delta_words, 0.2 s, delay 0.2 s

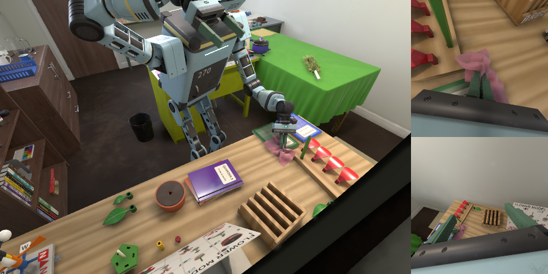R 61 168 571, 69 50 -53, -58 -6 -81, 110. L 384 756 697, -6 75 -66, -100 -1 8, 3. Base. Camera 796, -3 69 72, 100 4 0

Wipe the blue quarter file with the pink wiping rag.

R right 0 L right 1 down 7 ccw 1 tipright 1 close 3
